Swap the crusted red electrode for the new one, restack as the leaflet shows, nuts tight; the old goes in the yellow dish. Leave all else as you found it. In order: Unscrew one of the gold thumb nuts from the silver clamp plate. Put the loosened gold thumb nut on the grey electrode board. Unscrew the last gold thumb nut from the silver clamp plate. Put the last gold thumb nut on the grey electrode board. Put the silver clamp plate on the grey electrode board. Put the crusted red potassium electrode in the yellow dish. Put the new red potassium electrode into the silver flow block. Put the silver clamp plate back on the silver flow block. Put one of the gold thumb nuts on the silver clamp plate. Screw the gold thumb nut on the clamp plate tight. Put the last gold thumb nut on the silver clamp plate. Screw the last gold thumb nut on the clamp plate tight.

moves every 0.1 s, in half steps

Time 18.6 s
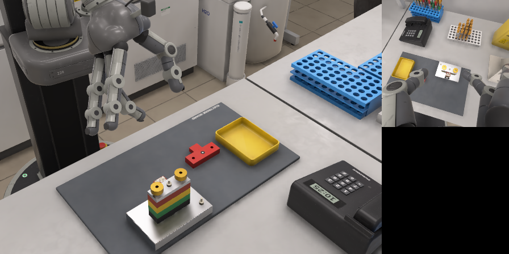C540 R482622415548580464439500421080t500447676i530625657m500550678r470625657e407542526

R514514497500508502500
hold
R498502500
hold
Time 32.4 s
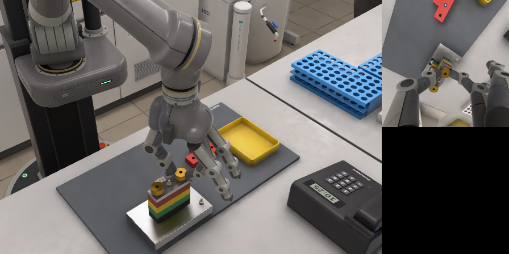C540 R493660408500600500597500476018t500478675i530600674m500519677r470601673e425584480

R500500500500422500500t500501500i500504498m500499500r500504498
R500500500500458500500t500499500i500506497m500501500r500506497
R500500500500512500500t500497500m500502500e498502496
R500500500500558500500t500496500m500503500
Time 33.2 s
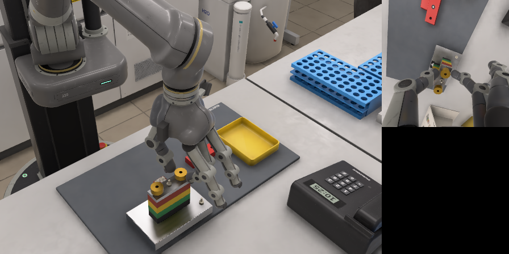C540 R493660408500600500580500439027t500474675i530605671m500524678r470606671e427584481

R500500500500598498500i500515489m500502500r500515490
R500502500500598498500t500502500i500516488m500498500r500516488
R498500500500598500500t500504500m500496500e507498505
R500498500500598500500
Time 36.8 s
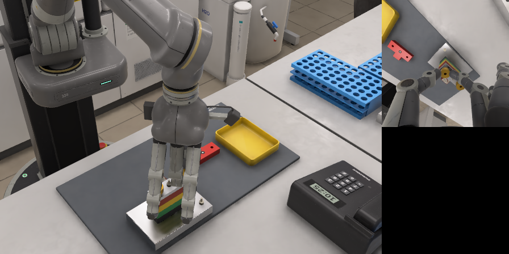C540 R493660408500600500495500400018t500478675i530617663m500519677r470618663e430583484

R500500500500402500500i500492506m500481493r500492506
R500500500500402500500i500492505r500492505
R500500500500402500500i500492505r500492505
R500500500500402500500i500492505r500492505
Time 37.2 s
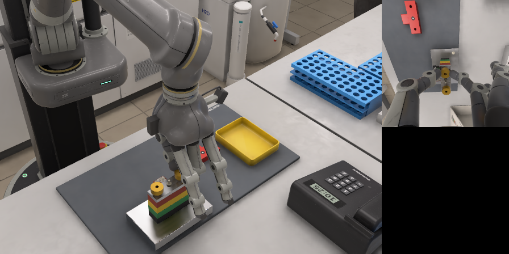C540 R493660408500600500564499423018t500478675i530607670m500519677r470607670e427583482

R500500500500402500500i500492505r500492505
R500500500500402502500
R500500500500406502500
R500500500500420500500e487504489
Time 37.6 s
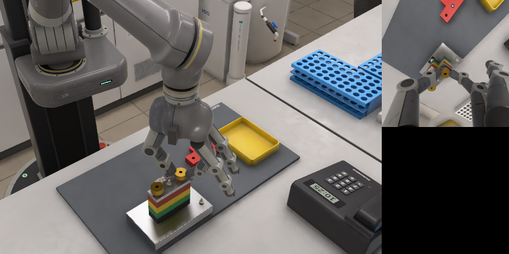C540 R493660408500600500599500487018t500478675i530600675m500519677r470600675e425584480

R500500500500444500500
R500500500500472500500
R500500500500492500500t500512496m500482493
hold
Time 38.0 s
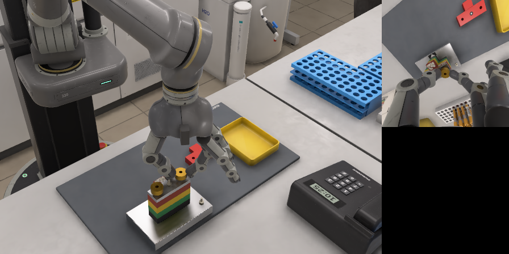C540 R493660408500600500599500514018t500478675i530599675m500519677r470599675e424585479

hold
R500500500500526500500t500508498m500488496
R500500500500554500500t500502499m500497499
R500500500500576500500t500499500m500501500
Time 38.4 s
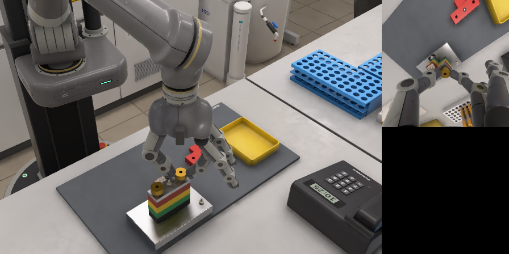C540 R493660408500600500600500494019t500478676i530599675m500519678r470599675e424584479

R500500500500590500500t500498500m500502500
R500500500500598500500t500497500m500503500
R500500500500598500500t500496500m500503500
R500500500500598500500m500503500e507498505
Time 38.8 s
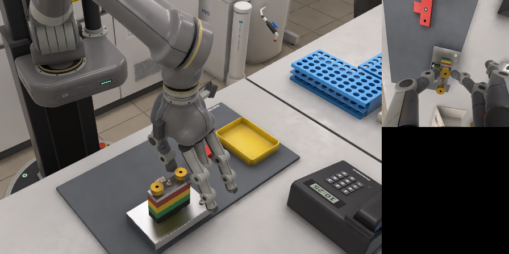C540 R493660408500600500571500430025t500474676i530599675m500523678r470599675e427583482

R500500500500598498500i500506497r500506497
R498500500500598498500t500505500i500525482m500496500r500525482
R500500502500598500500t500505500
R500498502500594500500t500505500
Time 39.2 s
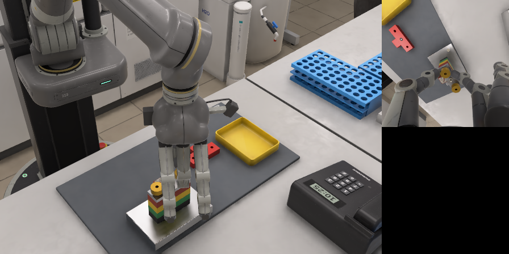C540 R493660408500600500503500400023t500476676i530618663m500522678r470618662e430583484

R500498500500578500500t500501499i500506495m500497499r500506495
R498500500500548500500t500505498i500497502m500490496r500497502
R500500500500496500500t500510496i500492506m500483493r500493506
R500500500500448500500t500511496m500482493r500492506
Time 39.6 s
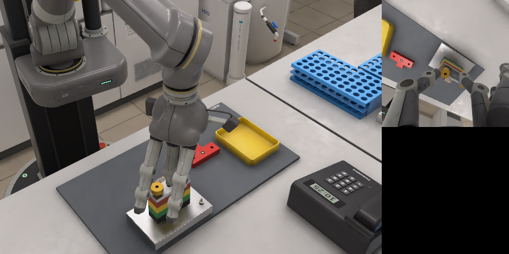C540 R493660408500600500471500404019t500478675i530620661m500520677r470620660e431582485

R500500500500420500500t500512496i500492506m500482493r500492506
R500498500500406500500i500492505r500492506
R500498500500402500500i500492505r500492505
R500498500500402500500i500492505m500482493r500492505e483506486
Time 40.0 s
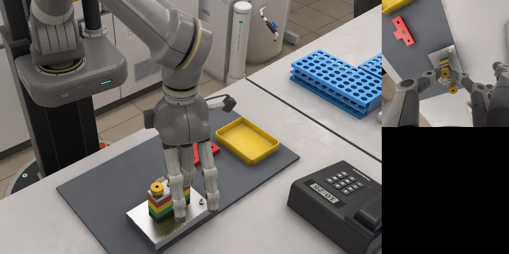C540 R493660408500600500537500407018t500478675i530610667m500519677r470611667e429583483

R500498500500400500500i500494504r500492505
R500500500500402500500i500494504r500492505
R500500500500402500500i500494504r500492505
R500498500500402500500i500493504r500492504
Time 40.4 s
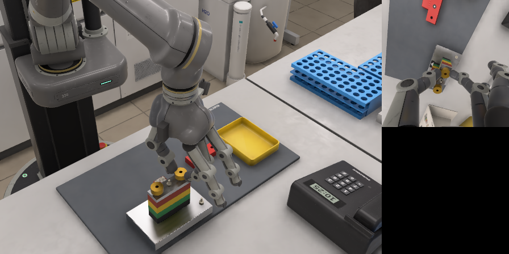C540 R493660408500600500591500458018t500478675i530603672m500519677r470601673e425584480

R500498500500408500500t500506498i500498501m500490497r500498501
R500500500500422500500t500501500i500503498m500499500r500504498
R500500500500458500500t500499500i500505497m500501500r500506497
R500500500500512502500t500497500m500502500
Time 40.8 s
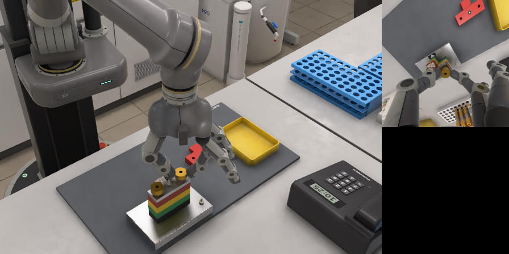C540 R493660408501600500599499512020t500477675i530603672m500521678r470601673e424585479

R500500502500558502500t500496500m500503500
R500500502500586500500
R500500500500596498500e505496508
R500500500500598500500t500498500i500506497m500502500r500506496
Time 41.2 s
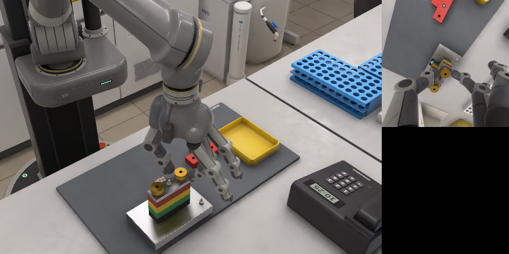C540 R493660408500600500590500456027t500474676i530604671m500523678r470603672e426584481

R500500500500598500500i500512493m500502500r500514491
R500498500500598500500t500498500i500513491m500502500r500516489
R498500500500598500500t500502500i500515489m500498500r500516488
R500500500500598498500t500504500m500496500
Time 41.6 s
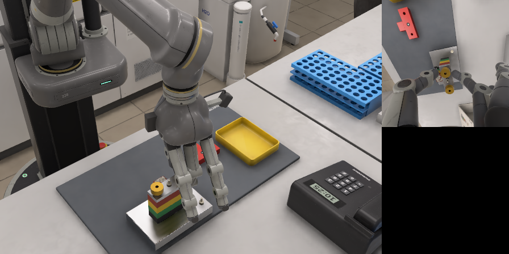C540 R493660408500600500535500406030t500472676i530618662m500525678r470619662e429583483

R500500502500598498500
R500498500500590500500t500504500m500496500e507496505
R500500498500576500500t500501500m500498500
R500500500500532500500t500504498i500498501m500491497r500498502
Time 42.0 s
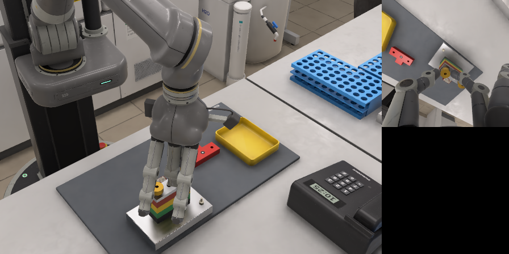C540 R493660408500600500468500405023t500476676i530624657m500522678r470624657e431582485

R500500502500476500500t500510496i500495505m500485494r500494505
R500500500500434500500t500512495i500491507m500481492r500492507
R500498500500412500500t500511496i500492506r500492506
R500498500500402500500t500512496i500492506m500481493r500492506
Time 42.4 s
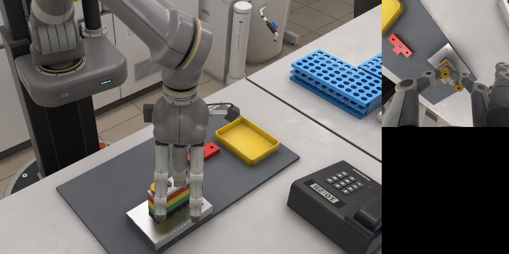C540 R493660408500600500507500400020t500478675i530615665m500520677r470617663e429583484

R500498500500400500500i500492505r500492506
R500498500500402500500i500492505r500492505
R500498500500402500500i500493504r500492505
R500498500500402500500i500492504
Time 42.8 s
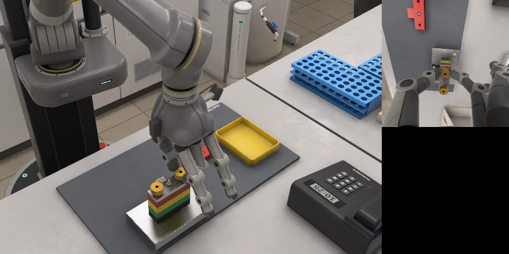C540 R493660408500600500574500433019t500478675i530606671m500520677r470607670e427583482

R500498500500402500500i500493504r500493504e485506487
R500498500500402500500t500511496i500493503m500483493
R500498500500414500500t500509497i500494503m500485494
R500498500498432500500t500507498i500497501m500488496r500497501
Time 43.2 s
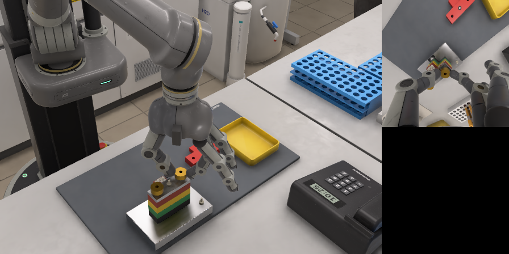C540 R493660408500600500600500498019t500477675i530597675m500520677r470601674e424585479

R500500500498478500500t500503499i500501500m500495498r500500499
R500500500500534500500t500499500i500504499m500501500r500502499
R500500500502572500500t500498500m500502500r500503499
R500500502500590500500t500497500i500501499m500503500
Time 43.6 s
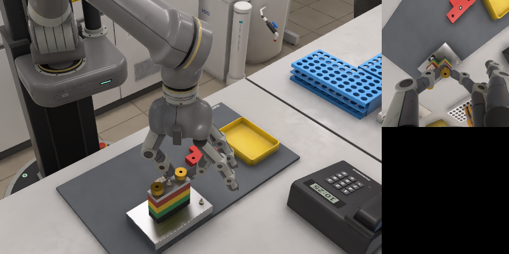C540 R493660408500600500599500484022t500476675i530600675m500521678r470602673e425584480

R500498502500598500500t500497500m500503500e509498507
R500498500500598500500i500501499m500503500r500501499
R498502498500598500500t500498500i500514492m500503500r500512493
R500500500500598498500i500516490r500515490
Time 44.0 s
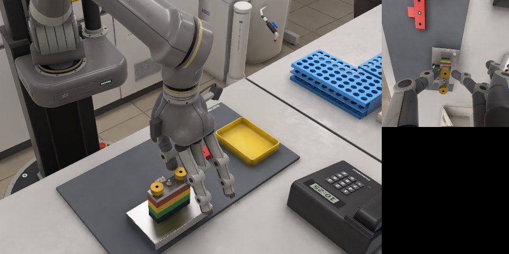C540 R493660408500600500561500421028t500473675i530603673m500525678r470605671e427584482

R500500502500598498500t500503501i500522484m500496501r500519485
R500500500500598500500m500496501
R500500500500596500500t500504500m500496500
R500498500500584500500t500501500
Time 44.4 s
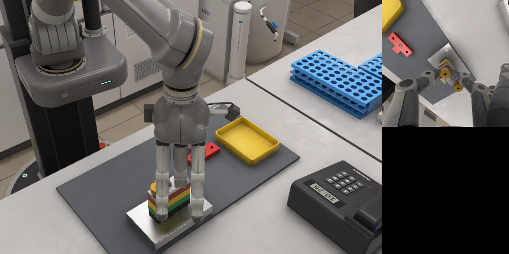C540 R493660408500600500491500400023t500476676i530624658m500522678r470618662e430583484

R498498500500562500500t500504499i500498501m500492498r500505496
R500500500500512498500t500509497i500493506m500485495r500501499
R500500500500462500500t500514495i500493506m500479492r500497503
R500500502500426500500i500492506r500492506e485504487
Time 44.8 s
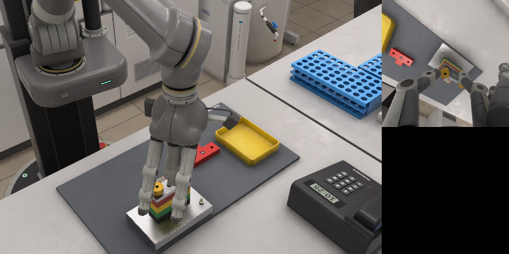C540 R493660408500600500478500402018t500478675i530619661m500519678r470619662e431583485

R500500500500408500500i500492506r500492506
R500500500500402500500i500492506r500492506
R500500500500402500500t500511496i500492505m500482493r500492505
R500500500500402500500i500492505r500493505
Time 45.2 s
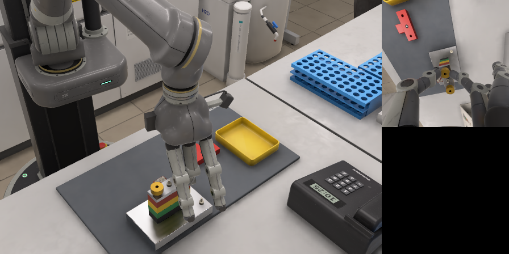C540 R493660408500600500549499413018t500478675i530610668m500519678r470609669e427583482

R500500500500402502500i500492505r500495503
R500500500500402502500i500492505r500496502
R500500500500402500500i500492504r500499500
R500500500500406500500i500495502m500483493r500498501
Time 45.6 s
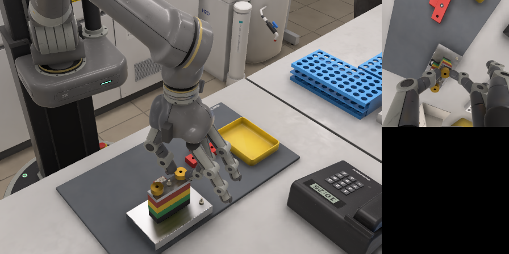C540 R493660408500600500595500470018t500478675i530600674m500519678r470603673e425584480

R500500500500420500500i500497501r500496502
R500500500500442500500i500497501
R500500500500472500500e493502493
Rm500482493r500497501
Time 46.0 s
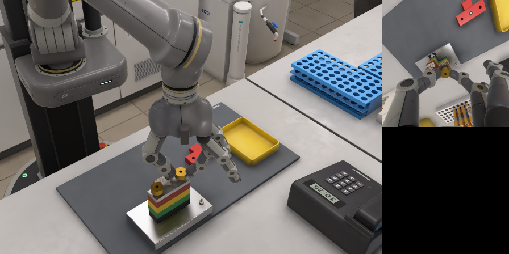C540 R493660408500600500599500514018t500478675i530596676m500519678r470600674e424585479

R500500500500500500500
Rr500497501
R500500500500508500500t500507498m500488496
R500500500500530500500t500502499m500497499r500501500
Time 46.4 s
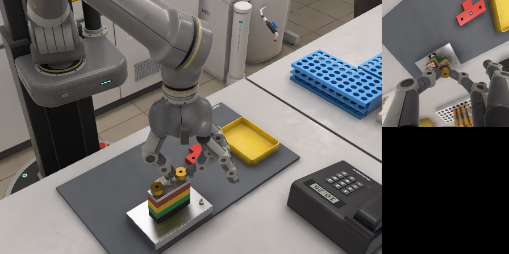C540 R493660408500600500599500512018t500478675i530595676m500519678r470597675e424585479

R500500500500556500500t500499500m500501500
R500500500500580500500t500498500m500502500
R500500500500594500500t500497500m500503500
R500500500500596500500t500496500m500503500
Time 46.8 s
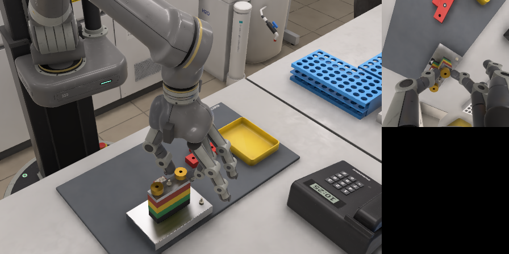C540 R493660408500600499590500457024t500475676i530595676m500522678r470598675e426584481

R500500500500598500500t500496500m500503500
R500500500500598498500t500498500i500508496m500503500r500508496e507498507
R500500500500598498500t500501500i500525485m500499500r500521486
R498498500500598500500t500505500i500528482m500495500r500525482
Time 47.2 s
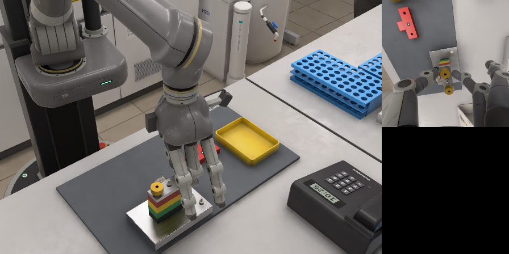C540 R493660408500600499536499407029t500472676i530604671m500525678r470607671e428583483

R500498502500598500500r500518486
R500500500500590500500t500504500m500496500
R500500500500574498500t500501500m500497499
R500500500500538498500t500504499i500499501m500491497r500497502
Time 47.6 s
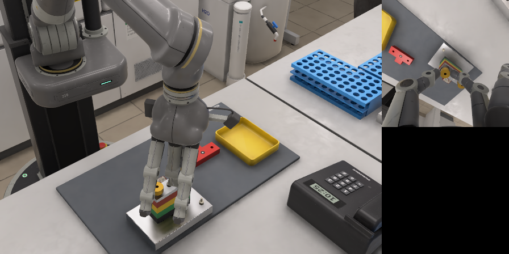C540 R493660408500600499470500405022t500476676i530624658m500521678r470624657e431583485

R500500500500486500500t500510497i500495504m500484494r500493506
R500500500500442500500t500512495i500491508m500480492r500492506
R500500502500416500500t500512495r500492506
R498498502500404500500t500513496i500492506m500481493r500492506e483502486
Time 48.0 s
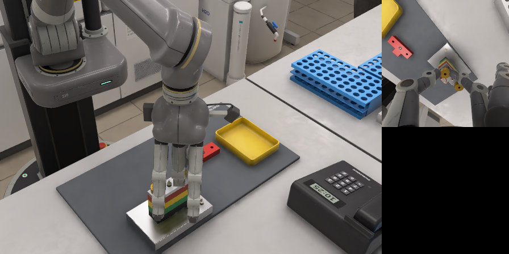C540 R493660408500600499504499400018t500478675i530617664m500519678r470616664e430583484

R500498500500400502500t500512496i500492506r500492505
R500498500500402500500i500492505m500480492r500492505
R500498500500402500500i500493504r500492505
R498500500500402500500t500511496i500496502m500483493r500492504
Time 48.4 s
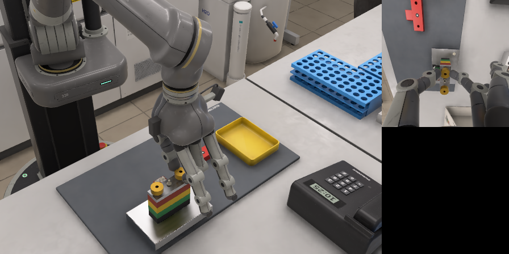C540 R493660408500600500572499430018t500478675i530607671m500519678r470607670e427584481

R500500500500402500500t500510497i500494503m500483494r500492504
R500498500500402502500t500509497i500494503m500485495r500493504
R500498500500410502500t500505499i500498501m500493498r500500501
R500500500500426500500t500501500i500503498m500499500r500505498
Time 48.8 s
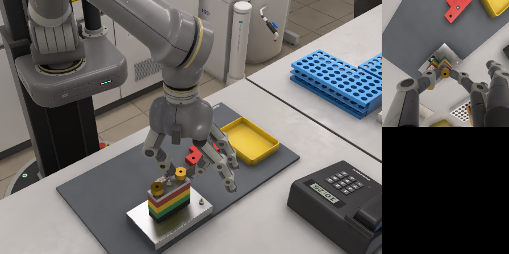C540 R493660408500600500600500496019t500478676i530601673m500519678r470599674e425585480

R500500500500468500500t500499500m500501500r500505497
R500500500500524500500t500498499m500502499
R500500500500566500500t500496499m500503499e502498502
R500500500500588500500t500495500i500505497m500505500r500505497
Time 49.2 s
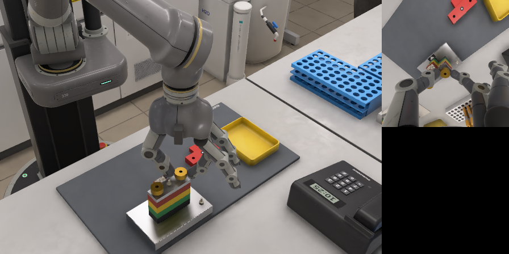C540 R493660408500600500599500487024t500475676i530605671m500522678r470604671e425584479

R498500500500596500500t500495500i500511493m500505500r500512493
R500500502500598500500t500498500i500515490m500503500r500513492
R500498502500598500500i500513491r500512491
R500500500500598498500i500509493r500509492
